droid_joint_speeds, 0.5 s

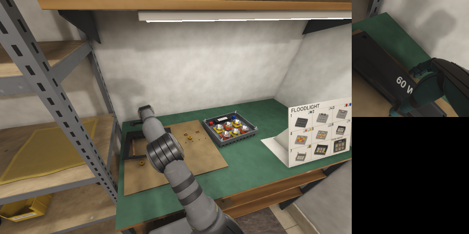R joints -28 47 -28 67 14 42 14, 638 105 38, -14 2 -99, 98 -16 -14, 74, tips 13 -3 105, 18 83 106, 4 85 106. Torso joints 495. Base. Camera 22 132 619, 75 -25 -62, -31 -95 0

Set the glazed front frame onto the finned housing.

[-0.01, 0.00, -0.01, 0.00, -0.01, 0.00, 0.01, 0.04, 0.000, -0.010, -0.003, 0.000, 0.003, -0.002, 0.001, -0.002, -0.001, 0.000, 0.000, 0.000, 0.000]
